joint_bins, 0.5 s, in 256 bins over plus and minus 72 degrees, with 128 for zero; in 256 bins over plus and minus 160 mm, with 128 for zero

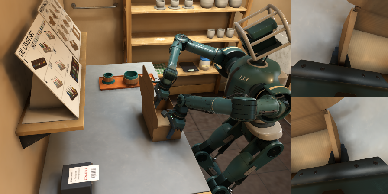R joints 105 33 -110 105 -101 68 72, 509 -118 889, 35 1 -94, 5 -100 0, 10. L joints 116 31 -124 108 -92 60 79, 490 132 884, 30 1 -95, 5 -100 0, 9. Torso joints 316. Base. Camera 779 1032 1728, -15 -82 -55, -99 16 3

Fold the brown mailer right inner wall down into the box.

128 129 129 128 129 128 127 0 128 128 128 128 128 128 128 0 128 128 128 128
